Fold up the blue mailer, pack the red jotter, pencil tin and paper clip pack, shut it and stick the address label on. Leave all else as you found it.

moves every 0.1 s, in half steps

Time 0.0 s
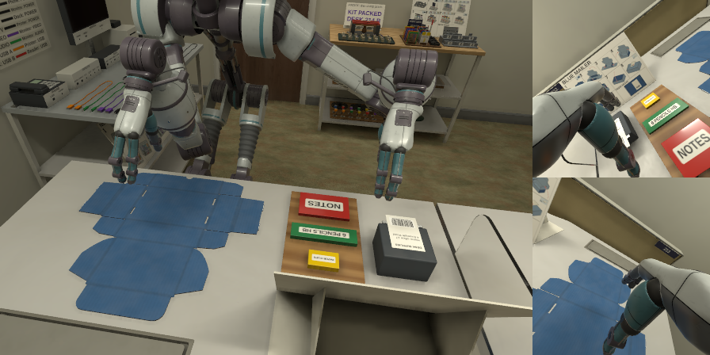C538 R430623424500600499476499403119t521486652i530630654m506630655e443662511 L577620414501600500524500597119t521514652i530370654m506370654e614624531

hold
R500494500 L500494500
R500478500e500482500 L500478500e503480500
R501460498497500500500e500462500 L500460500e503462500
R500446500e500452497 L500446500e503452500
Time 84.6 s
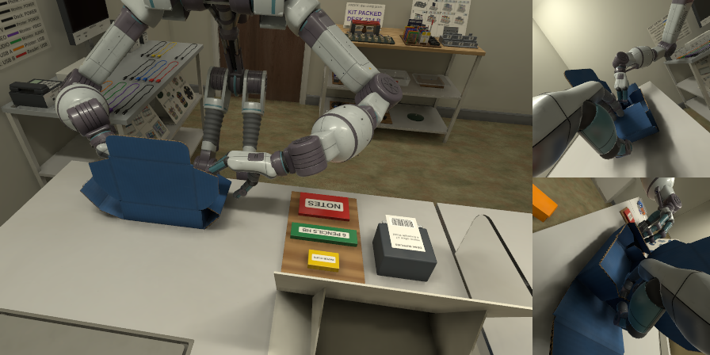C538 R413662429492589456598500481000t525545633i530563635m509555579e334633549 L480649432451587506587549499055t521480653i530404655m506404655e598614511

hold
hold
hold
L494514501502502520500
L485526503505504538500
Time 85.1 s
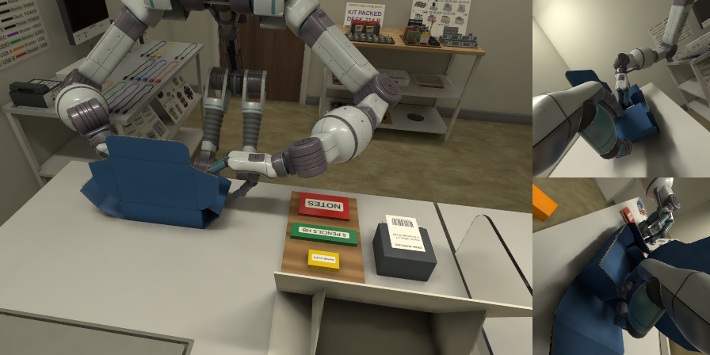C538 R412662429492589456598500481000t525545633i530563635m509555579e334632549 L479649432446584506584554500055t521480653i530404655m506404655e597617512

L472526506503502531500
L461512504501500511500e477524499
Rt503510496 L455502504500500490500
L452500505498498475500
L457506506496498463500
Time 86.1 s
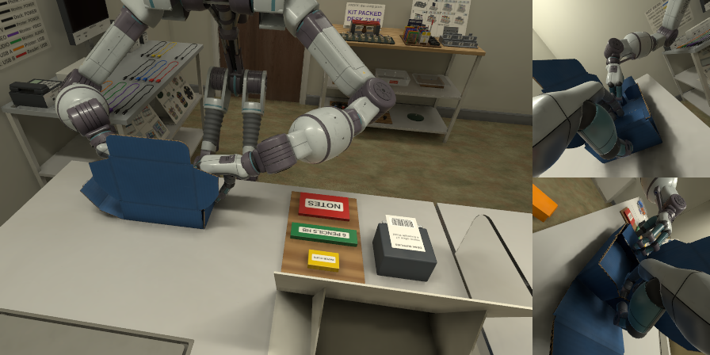C538 R413662429492589456598500481000t526545633i530563635m509555579e334633549 L465655434460591505592540500057t521481653i530404655m506404655e591615504

hold
hold
hold
L500514500495498496500i500502500m500502500
L500528500492496491500t500499500i500505500m500506500
L502534501494498479500i500508500m500501500
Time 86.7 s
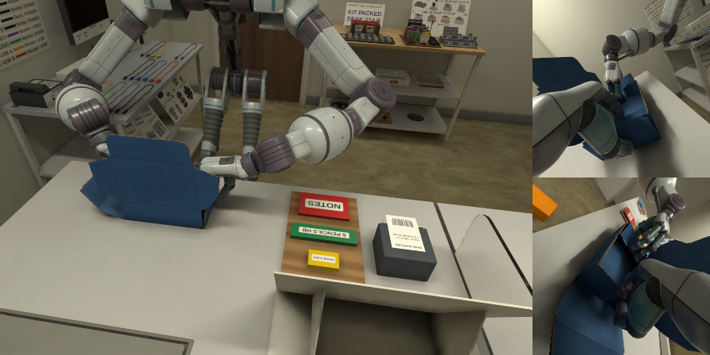C538 R413662429492589456598500481000t526545633i530563635m509555579e334633549 L465658434462593502593538500055t522481653i530406655m506405655e592615504

L503530500497500469500i500510500
L503520497499500457500i500507500m500501500e487460450
L504512495500500453500t500493499i500501499m500504499
R498502499 L504504495500500466500
Lt500491499i500501499m500505499
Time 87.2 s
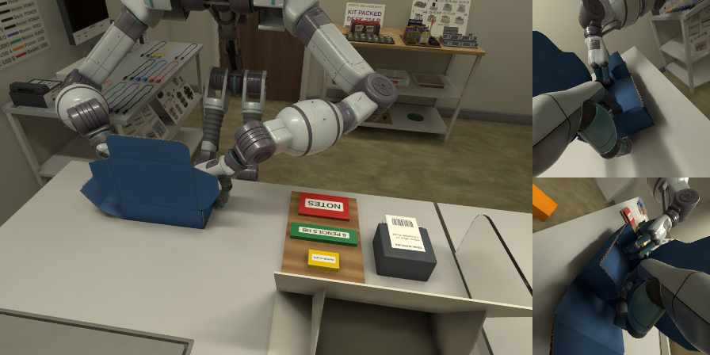C538 R412662429492589456598500481000t526545633i530563635m509555579e334633549 L467663433495600500600505500045t522476653i530412654m506409654e587608493

hold
L501500498501500498500t500496500i500503500
Lt500497500i500504500m500503500
Lt500496500i500505500m500504500
Lt500495499i500505499m500505499
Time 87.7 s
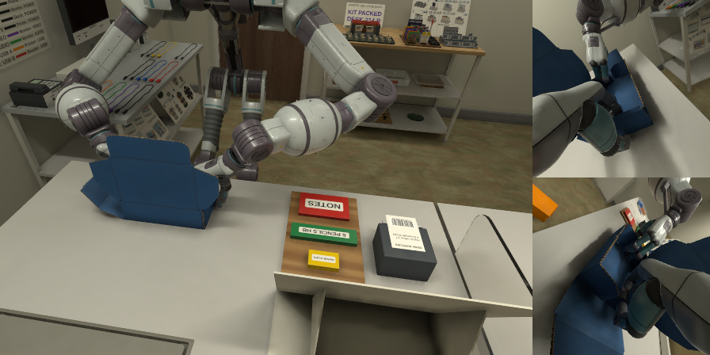C538 R412662429492589456598500481000t526545633i530563635m509555579e334633549 L468663433497600500600503500035t522469652i530416654m506412654e587607493

Lt500493499i500506499m500505499
Lt500493499i500506499m500505499
Lt500494499i500506499m500505499
Rt503510495i500491494 Lt501494499i500506499m500505500
L501498496498500499500t501493499i500507499m500505500
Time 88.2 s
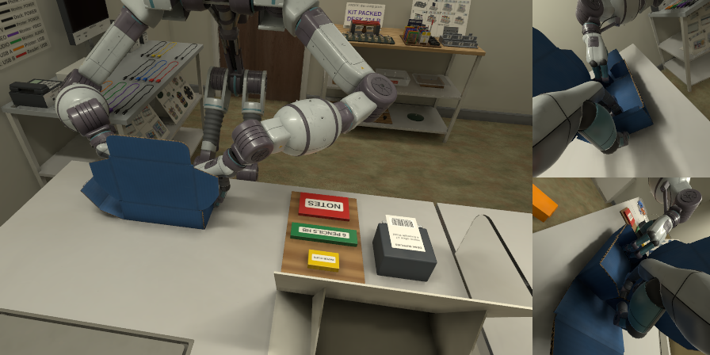C538 R413662429492589456598500481000t526545633i530563635m509555579e334633549 L468663433497600500600503500021t522461651i530422653m506418653e587607493

L499498492498500496500t501492499
L498498490499500494500t501491498i499507499m500505499
L499500492501500496500t500490497i499508498m500506498
L499500494t501489497i499509498m500507498
Lt501488496m500507498
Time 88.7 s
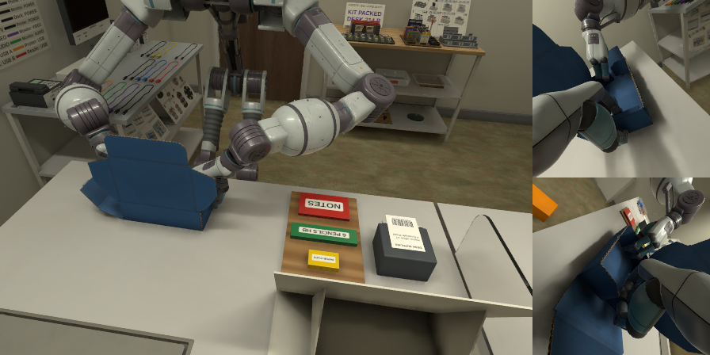C538 R412662429492589456598500481000t526545633i530563635m509555579e334633549 L468663431500600500600500500014t522458651i529426653m506422654e585607491

Lt501487496i500509497
Lt501485496i500509497m501507498
Lt502485496i500510497
Lt502484495m501507498
L500504500t502482494i500512496m500508497
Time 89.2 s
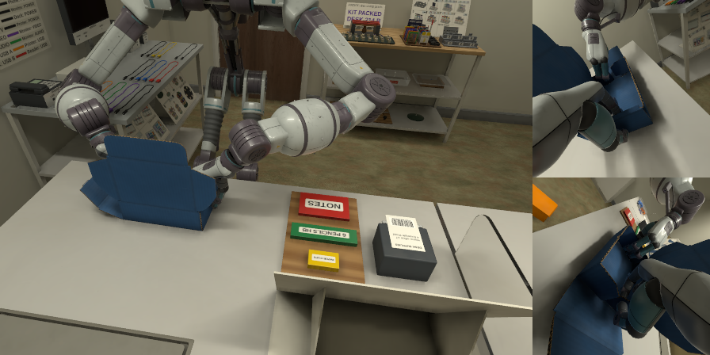C538 R412662429492589456598500481000t526545633i530563635m509555579e334633549 L468663431500600500600500500011t522457651i529428654m506423654e585607491

L500508500t502481494i500512496m500509497
Lt502481494i500513496
L498506499t502480493i500513495m500509497
Lt502479493i499513495m500509497
hold
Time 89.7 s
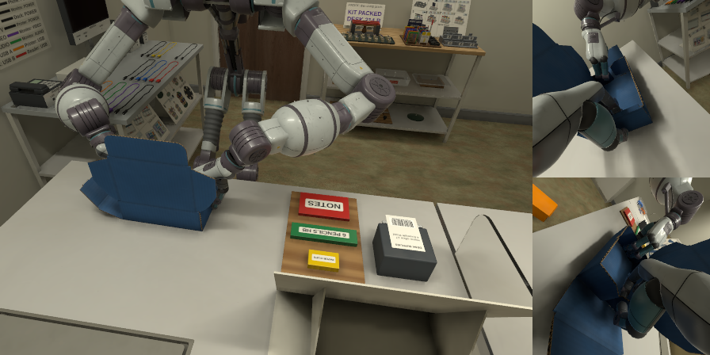C538 R412662429492589456598500481000t526545633i530563635m509555579e334633549 L468664431500600500600500500007t522455651i530430653m505426654e585607491

Lt502478492i499514495m501509496
hold
Lt502477491i500515494m501510495
hold
Lt501483494i500511496m500507497
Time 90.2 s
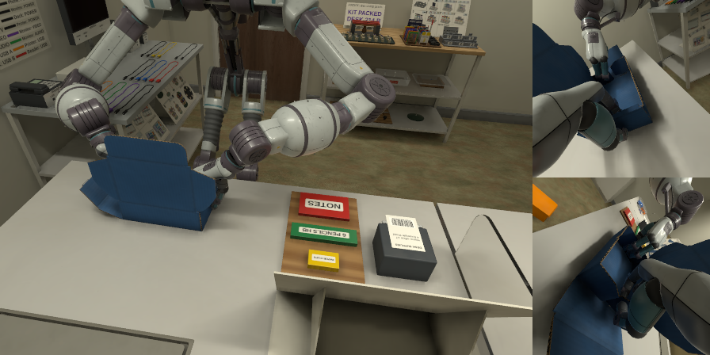C538 R412662429492589456598500481000t526545633i530563635m509555579e334633549 L468664431500600500600500500006t522455651i530431654m506426654e585607491

L496504492500506500500t500495499i500503499m500502500
L496504486500512500500t500501500i500499500m500499500
L496504489
Lt500500499i499500500m500499500
Lt500499500i499499500m500499500
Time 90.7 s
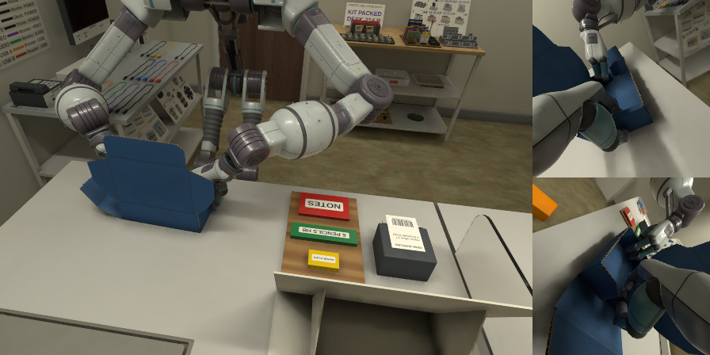C538 R412662429492589456598500481000t526545633i530563635m509555579e334633549 L467664429500600500600500495011t522458652i530428654m506424654e583607489

Lt500502500i500497500m500496500
Lt500508501i500489500m500492500
Lt499512501i500486500m500489500
Lt499513501i500486500m500490500
L501502498t499504500i500496500m500496499
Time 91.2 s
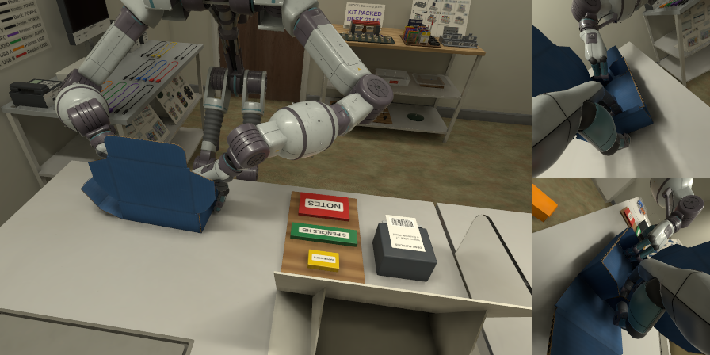C538 R412662429492589456598500481000t526545633i530563635m509555579e334633549 L467664429500600500600500495036t521469653i530414654m506413654e583607489

Lt500503500i500499500m500497499
Lm500498499
Lt500501500m500498500
Lt500500501m500500501
Lm500502501
Lm500503501
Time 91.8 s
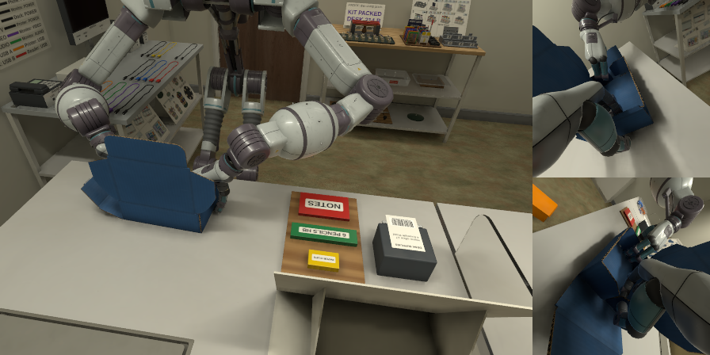C538 R412662429492589456598500481000t526545633i530563635m509555579e334633549 L468664429500600500600500495040t521472653i530413654m506409654e583607489

L498490499500502500500t500498500i500499500m500499500
L500464497t500496499i500501500m500501499
L500436497500502500500t501487497i500507499m500504499
L500422497500504500500t502482496i500511498m500507499e504466483
L508426499500508497500t501491498i500506499m500504499
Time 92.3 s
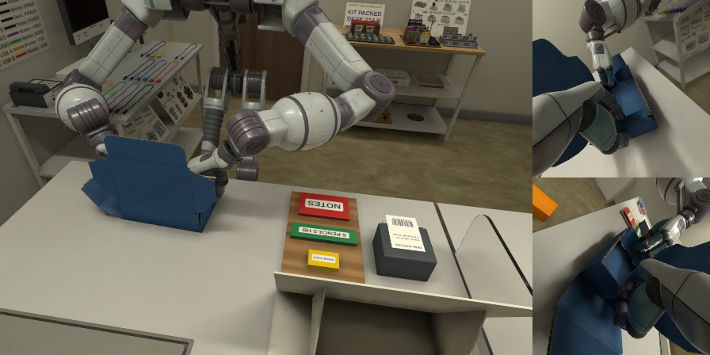C538 R412662429492589456598500481000t526545633i530563635m509555579e334633549 L467653429500600500600500492027t522462652i530418654m506413654e584603487

L527446502499514494500t500493498i500504499m500503499
L536468501501514493500t500495499i500503499m500503499
L526486500501508496500t499511503i500495502m500501502
Lm500500501
Lm500499501
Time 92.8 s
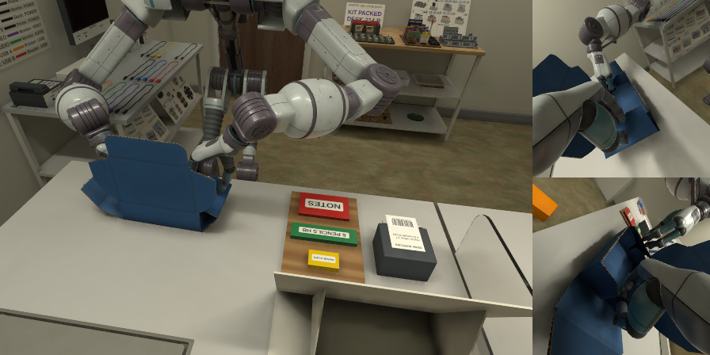C538 R413662429492589456598500481000t526545633i530563635m509555579e334633549 L473645429503600499599497484027t522464653i530418654m506416654e586598486

hold
hold
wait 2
R500500500 L501500498
L500500497
L500500497
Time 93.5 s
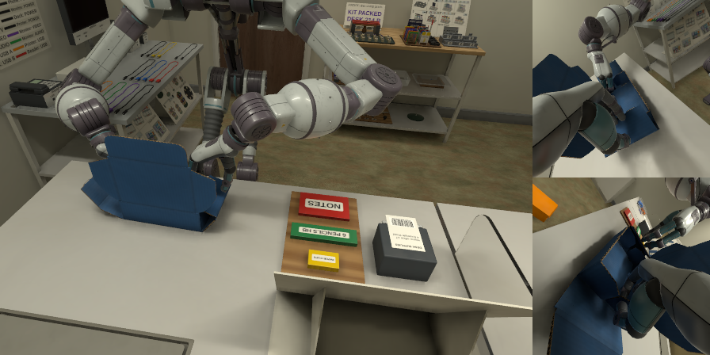C538 R412662429492589456598500481000t526545633i530563635m509555579e334632549 L473645429504600499599496484032t521468653i530416655m506416654e586598486

hold
hold
hold
L515504497503498515500t500501500m500499500
R500500500 L528506494506496534500t500505500i500496500m500496500
R500498500 L534510494508494540500t500508500i500492500m500492500
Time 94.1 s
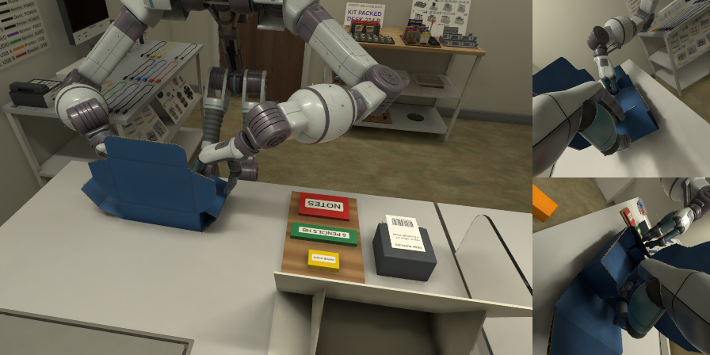C538 R412662429492589456598500481000t526545633i530563635m509555579e334632549 L476645428488599502598512486036t521470653i530414655m506414654e590600490

R501498498 L529512496508494540500t500510500i500489500m500490500
R500498500 L524516496508494540500t500508500m500492500
L518518497509494539500m500495500
R500500500 L514520499509492539500t500503500e508540543
L510520500509494539500
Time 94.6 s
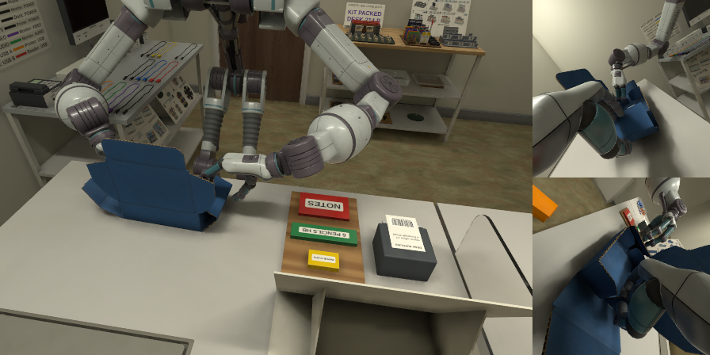C538 R412661429492590456598500481000t526545633i530563635m509555579e333632549 L480649428454588509588547494056t521480653i530404655m506404654e595610503

L500524500507498542500
L486528501507500542500
L471522504505500525500
L461508507501500506500
L455498507497500487500e495486481
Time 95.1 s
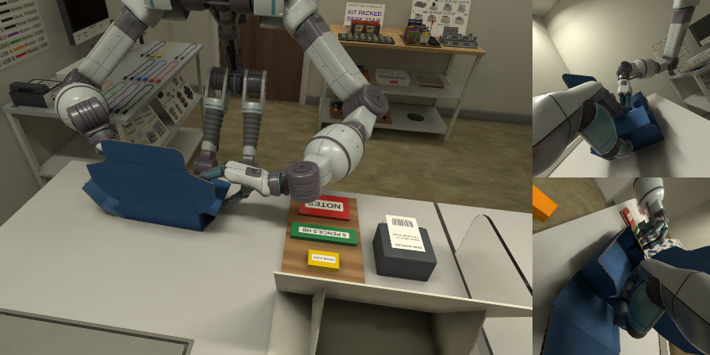C538 R413661429492590456598500481000t526545633i530563635m509555579e333632549 L473652429436576512576564496056t521481653i530404655m506404654e589623509

L454500509496498473500
L460504508494498464500
L465512508493498461500
L479508503496498473500t501499500
L492504501499498489500
